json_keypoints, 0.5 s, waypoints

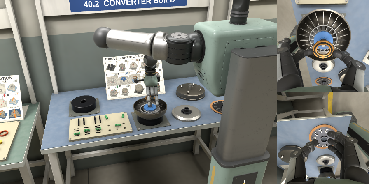R 400 -329 123, -3 14 -99, -100 -1 3, 27, tips 0 -23 145, 23 22 146, 0 21 146, -23 22 146. L 395 260 137, -2 1 -100, 100 -9 -2, 48, tips 0 35 132, 23 -89 139, 0 -32 132, -23 -86 142. Base. Camera -803 591 827, 86 -19 -47, -22 -97 -2
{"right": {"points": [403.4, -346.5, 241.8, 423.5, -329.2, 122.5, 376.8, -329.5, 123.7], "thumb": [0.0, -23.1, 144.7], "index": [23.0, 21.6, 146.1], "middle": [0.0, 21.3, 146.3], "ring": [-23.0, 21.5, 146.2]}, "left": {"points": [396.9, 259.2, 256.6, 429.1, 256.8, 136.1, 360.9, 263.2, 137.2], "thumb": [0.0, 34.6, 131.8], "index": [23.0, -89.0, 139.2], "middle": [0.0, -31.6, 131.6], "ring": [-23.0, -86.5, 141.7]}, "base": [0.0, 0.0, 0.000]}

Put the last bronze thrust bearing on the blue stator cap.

{"right": {"points": [403.3, -346.4, 241.9, 423.5, -329.2, 122.5, 376.5, -329.5, 123.8], "thumb": [0.0, -23.2, 144.8], "index": [23.0, 21.7, 146.0], "middle": [0.0, 20.8, 145.6], "ring": [-23.0, 21.6, 146.1]}, "left": {"points": [395.3, 259.5, 230.0, 420.1, 257.7, 109.6, 366.9, 262.7, 110.5], "thumb": [0.0, 30.1, 130.2], "index": [23.0, -90.8, 137.7], "middle": [0.0, -25.1, 129.9], "ring": [-23.0, -87.7, 141.2]}}
